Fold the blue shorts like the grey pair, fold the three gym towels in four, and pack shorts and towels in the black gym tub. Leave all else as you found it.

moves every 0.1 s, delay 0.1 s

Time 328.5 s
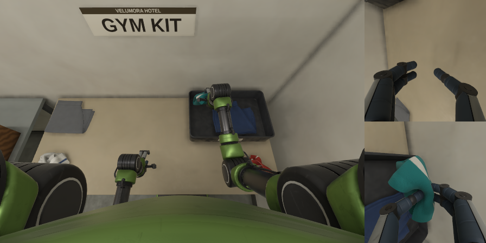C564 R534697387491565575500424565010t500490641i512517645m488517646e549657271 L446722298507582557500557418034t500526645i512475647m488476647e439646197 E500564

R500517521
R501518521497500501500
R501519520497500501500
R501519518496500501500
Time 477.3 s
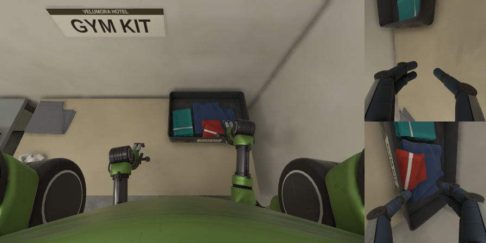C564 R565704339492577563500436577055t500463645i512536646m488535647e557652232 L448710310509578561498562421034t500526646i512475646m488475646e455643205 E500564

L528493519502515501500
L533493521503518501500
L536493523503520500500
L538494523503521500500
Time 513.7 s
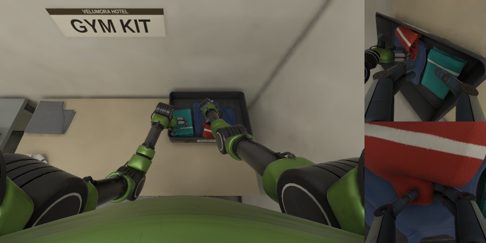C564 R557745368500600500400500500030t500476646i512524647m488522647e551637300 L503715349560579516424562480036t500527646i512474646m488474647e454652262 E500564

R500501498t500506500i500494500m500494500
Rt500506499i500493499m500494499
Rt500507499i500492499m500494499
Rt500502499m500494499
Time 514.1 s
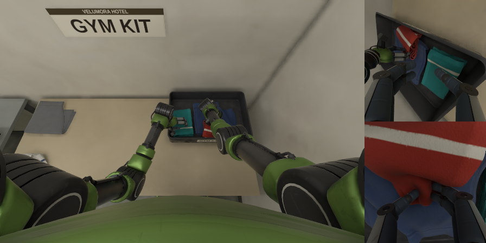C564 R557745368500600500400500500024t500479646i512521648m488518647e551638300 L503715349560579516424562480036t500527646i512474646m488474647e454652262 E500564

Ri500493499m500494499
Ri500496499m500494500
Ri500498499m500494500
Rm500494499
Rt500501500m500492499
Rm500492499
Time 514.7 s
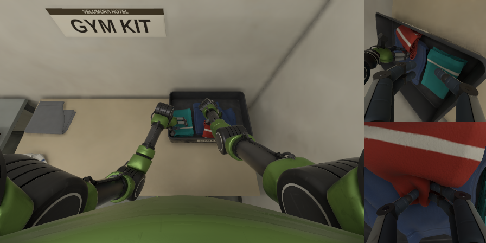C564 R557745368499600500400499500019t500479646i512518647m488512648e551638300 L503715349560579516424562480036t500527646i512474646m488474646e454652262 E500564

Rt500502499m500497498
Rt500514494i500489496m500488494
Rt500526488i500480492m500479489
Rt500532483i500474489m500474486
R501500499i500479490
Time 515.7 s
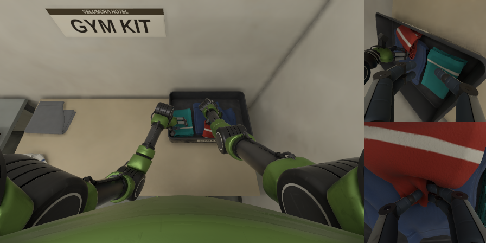C564 R557746368499600500400499500006t500486643i512510644m488508646e551637300 L503715349560579516424562480036t500527646i512474646m488474646e454652262 E500564

hold
R501500498
hold
hold
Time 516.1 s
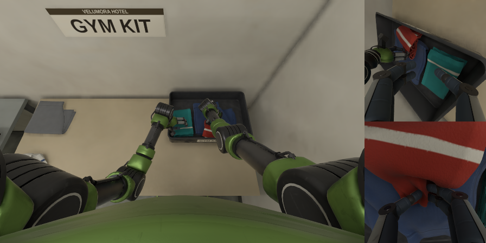C564 R557746368499600500400499500006t500486643i512510644m488508646e551637300 L503715349560579516424562480036t500527646i512474646m488474646e454652262 E500564

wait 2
R500498499501500499500
R500495500502500499500
R500491502504500499500
R500488503505500500500 L500499499
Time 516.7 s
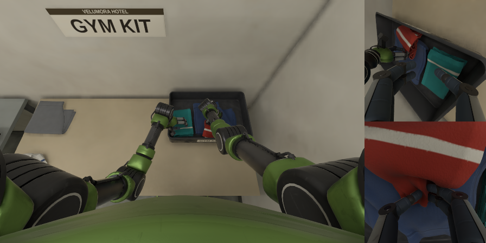C564 R557745368500600501400500500006t500486643i512510644m488508646e551638299 L503715349560579516424562480036t500527646i512474646m488474647e454652262 E500564

R500486503506500500500
R500485504506500500500
R500486505506500500500
R500487505506500500500
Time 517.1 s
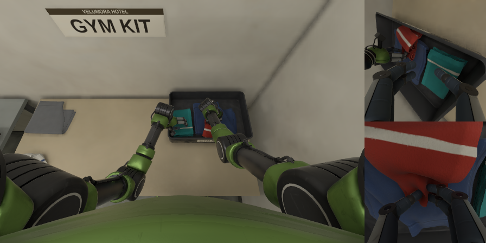C564 R557741370500600507400500500005t500486643i512510644m488508646e552642291 L503715349560579516424562480036t500527646i512474646m488474647e454652262 E500564

R499488505506500500500
R499489505506500500500
R499489506506500500500
R499490506506500499500
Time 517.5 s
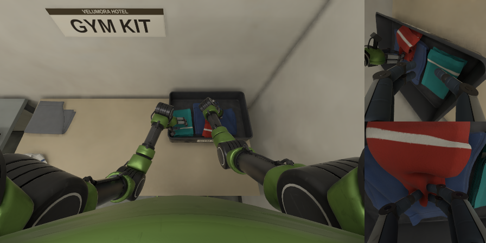C564 R557737372500599514400500500005t500487643i512510644m488508646e552645287 L503715349560579516424562480036t500527646i512474646m488474647e454652262 E500564

R499492506506500499500
R499495504
hold
R500498500501500500500
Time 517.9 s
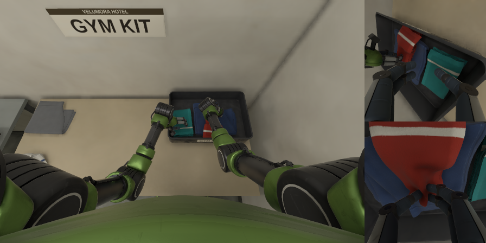C564 R556735374501598520400501500005t500487643i512510644m488508646e553646285 L503715349560579516424562480036t500527646i512474646m488474647e454652262 E500564

hold
hold
hold
R500497500501500500500
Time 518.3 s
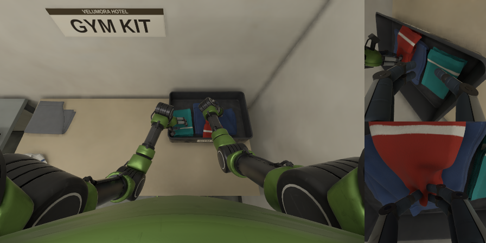C564 R556734375501598521400501500005t500487643i512510644m488508646e553646284 L503715349560579516424562480036t500527646i512474646m488474647e454652262 E500564

R499495501503501500500
R499492502505501500500
R499489503506500500500
R499486504507500500500
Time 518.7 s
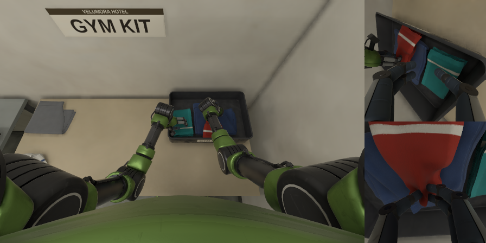C564 R556733375501597524400501500005t500487643i512510644m488508646e553646283 L503715349560579516424562480036t500527646i512474646m488474647e454652262 E500564

R499484505508500501500
R499483505509500501500
R499483505509500500500
R499483505509500500500
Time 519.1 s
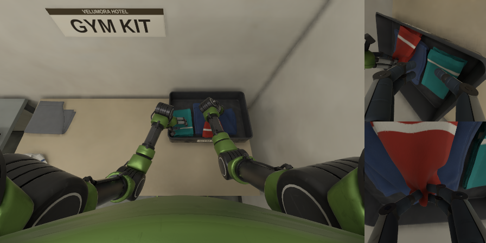C564 R556727377500594533400500500005t500487643i512510644m488508646e554648279 L503715349560579516424562480036t500527646i512474646m488474647e454652262 E500564

R499482507509500500500
R499481507509500500500
R499480507509500500500
R499481506509501500500
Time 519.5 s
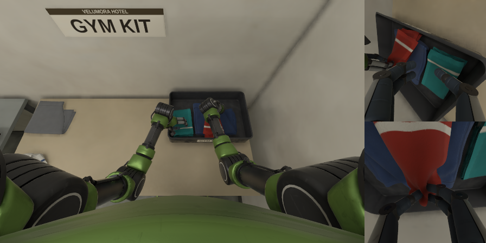C564 R556721380500590543400500500005t500487643i512510644m488508646e554649274 L503715349560579516424562480036t500527646i512474646m488474647e454652262 E500564

R499481506509501500500
R499481506509500500500
R499482506508500500500
R500486505506500500500
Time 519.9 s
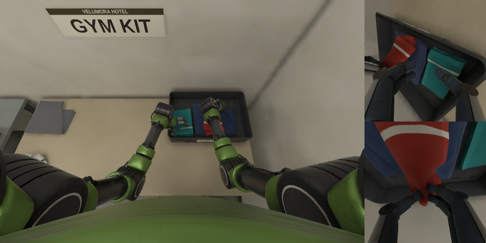C564 R555715383500586552400500500005t500487643i512510644m488508646e555650271 L503715349560579516424562480036t500527646i512474646m488474647e454652262 E500564

R500489503504500500500
R500493502503500500500
hold
hold
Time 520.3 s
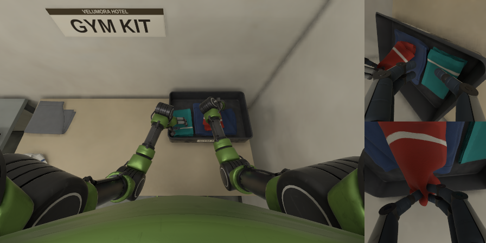C564 R555712385500583556400500500005t500487643i512510644m488508646e555651270 L503715349560579516424562480036t500527646i512474646m488474647e454652262 E500564

hold
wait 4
R500494496
R500488493
R500479489501500500500
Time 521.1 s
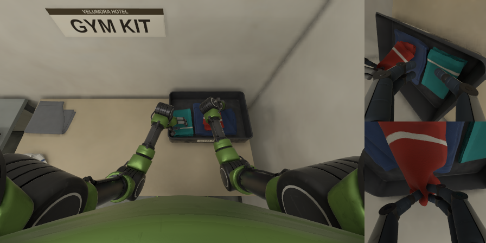C564 R555711384500583556400500500005t500487643i512510644m488508646e555651269 L503715349560579516424562480036t500527646i512474646m488474647e454652262 E500564

R500474485502500500500
R500471481
R500472479502500500500
R500473477503500500500
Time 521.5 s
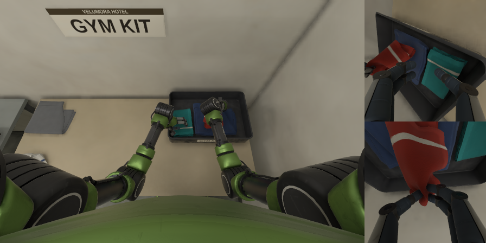C564 R555702379500582558400500500005t500487643i512510644m488508646e556652264 L503715349560579516424562480036t500527646i512474646m488474647e454652262 E500564

R501476475
R501478472503500500500
R501480471
R501484474502500500500
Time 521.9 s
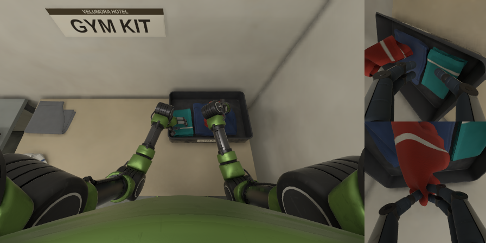C564 R556694371500580560400500500005t500487643i512510644m488508646e558653255 L503715349560579516424562480036t500527646i512474646m488474647e454652262 E500564

R501488479
R500493487
hold
hold
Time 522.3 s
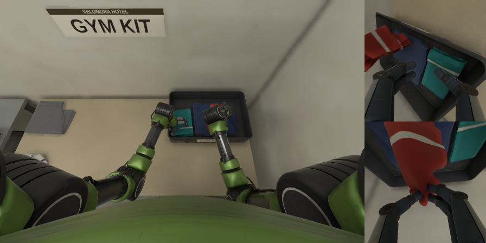C564 R556690365500579561400500500005t500487643i512510644m488508646e559654247 L503715349560579516424562480036t500527646i512474646m488474647e454652263 E500564

hold
hold
R500499499
hold
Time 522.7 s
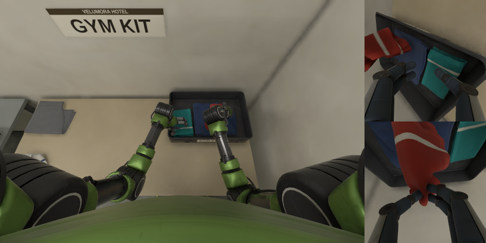C564 R556690365500579561400500500005t500487643i512510644m488508646e560654247 L503715349560579516424562480036t500527646i512474646m488474647e454652263 E500564

hold
hold
hold
hold
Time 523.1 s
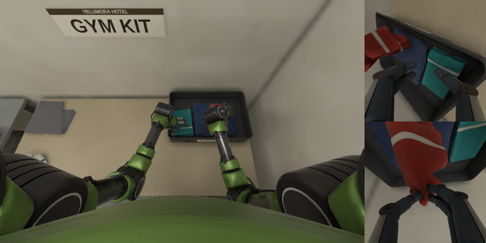C564 R556690365500579561400500500005t500487643i512510644m488508646e560654247 L503715349560579516424562480036t500527646i512474646m488474647e454652263 E500564

hold
hold
hold
hold
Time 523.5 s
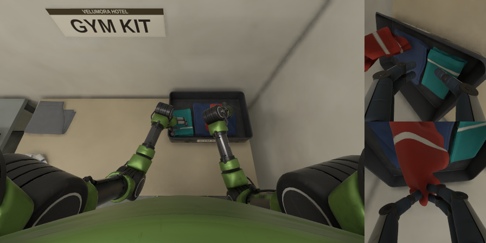C564 R556690365500579561400500500005t500487643i512510644m488508646e560654247 L503715349560579516424562480036t500527646i512474646m488474647e454652263 E500564

hold
hold
hold
hold
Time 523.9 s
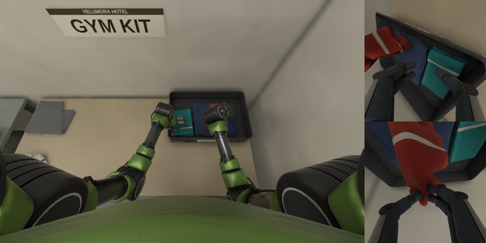C564 R556690365500579561400500500005t500487643i512510644m488508646e560654247 L503715349560579516424562480036t500527646i512474646m488474646e454652263 E500564

hold
hold
hold
hold
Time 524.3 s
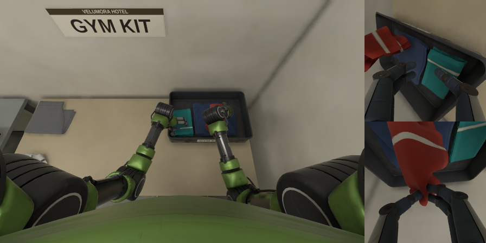C564 R556690365500579561400500500005t500487643i512510644m488508646e560654247 L503715349560579516424562480036t500527646i512474646m488474647e454652263 E500564

hold
hold
hold
hold
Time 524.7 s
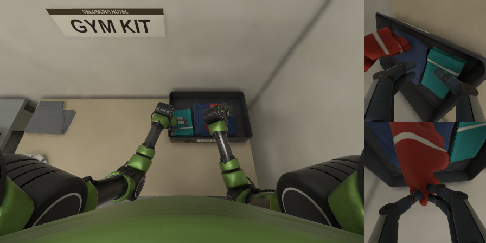C564 R556690365500579561400500500005t500487643i512510644m488508646e560654247 L503715349560579516424562480036t500527646i512474646m488474647e454652263 E500564

hold
hold
hold
hold
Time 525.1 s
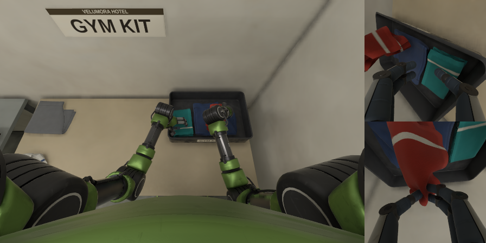C564 R556690365500579561400500500005t500487643i512510644m488508646e560654247 L503715349560579516424562480036t500527646i512474646m488474647e454652263 E500564

hold
hold
hold
hold
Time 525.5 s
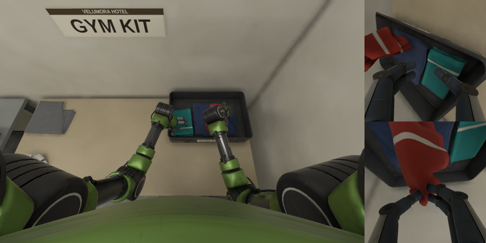C564 R556690365500579561400500500005t500487643i512510644m488508646e560654247 L503715349560579516424562480036t500527646i512474646m488474647e454652263 E500564

hold
hold
hold
hold
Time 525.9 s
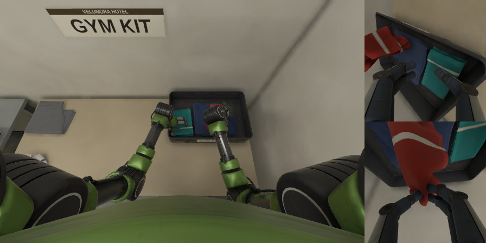C564 R556690365500579561400500500005t500487643i512510644m488508646e560654247 L503715349560579516424562480036t500527646i512474646m488474647e454652263 E500564

hold
hold
hold
hold
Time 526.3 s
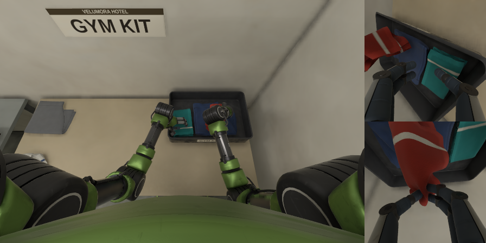C564 R556690365500579561400500500005t500487643i512510644m488508646e560654247 L503715349560579516424562480036t500527646i512474646m488474646e454652263 E500564

hold
hold
hold
hold
hold
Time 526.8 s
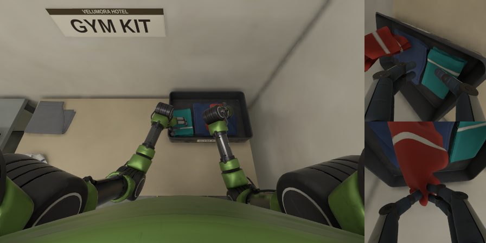C564 R556690365500579561400500500005t500487643i512510644m488508646e560654247 L503715349560579516424562480036t500527646i512474646m488474647e454652263 E500564

hold
R500500497
R500501494
R500502491
R500503489501500500500
R500504487
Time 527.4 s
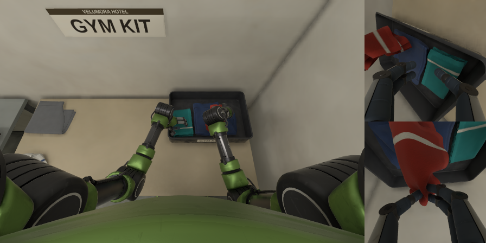C564 R556691363500579561400500500005t500487643i512510644m488508646e560653246 L503715349560579516424562480036t500527646i512474646m488474647e454652263 E500564

R500506485
R499508486
R500510486
R500513490
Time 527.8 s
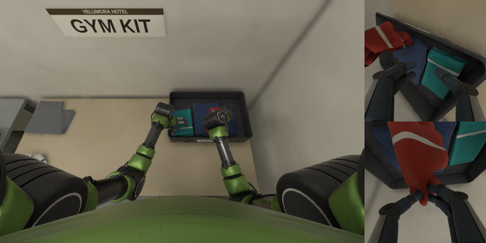C564 R556693360500579562400500500005t500487643i512510644m488508646e561653241 L503715349560579516424562480036t500527646i512474646m488474647e454652263 E500564

R500515493
R500519496
R499520498
R500521499
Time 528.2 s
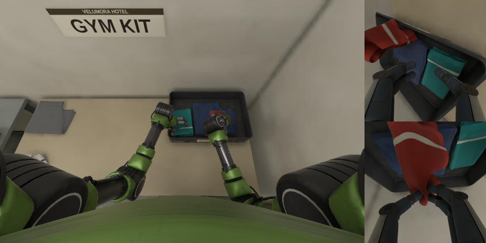C564 R556698357500579562400500500005t500487643i512510644m488508646e562653239 L503715349560579516424562480036t500527646i512474646m488474647e454652263 E500564

R500518501
R500516506
R500514511500501499500
R500513516
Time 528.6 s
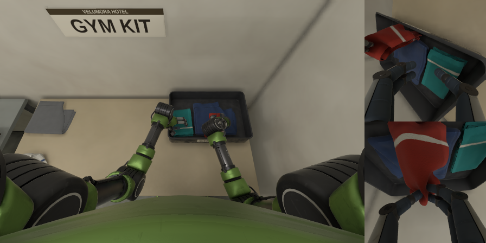C564 R556705357500579562400500500005t500487643i512510644m488508646e562653240 L503715349560579516424562480036t500527646i512474646m488474647e454652263 E500564

R500512519499500500500
R500512520499500500500
R500512519499500500500
R500513518
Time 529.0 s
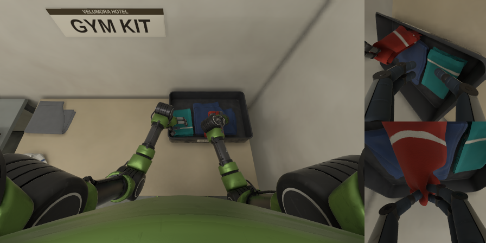C564 R556710364500579561400500500005t500487643i512510644m488508646e560654247 L503715349560579516424562480036t500527646i512474646m488474647e454652263 E500564

R500513516499500500500
R500513516
R500513515499500500500
R500514515499500500500
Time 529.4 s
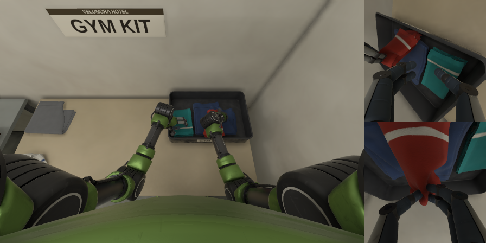C564 R556715370500580560400500500005t500487643i512510644m488508646e558653254 L503715349560579516424562480036t500527646i512474646m488474646e454652263 E500564

R500514515
R499514515499500500500
R499513515
R500514514499500500500
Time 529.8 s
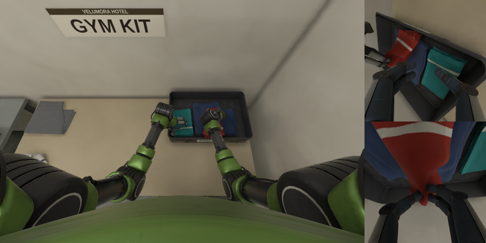C564 R556720376500581559400500500005t500487643i512510644m488508646e556653261 L503715349560579516424562480036t500527646i512474646m488474647e454652262 E500564

R500514514499500500500
R500514514
R500515514498500500500
R500514515
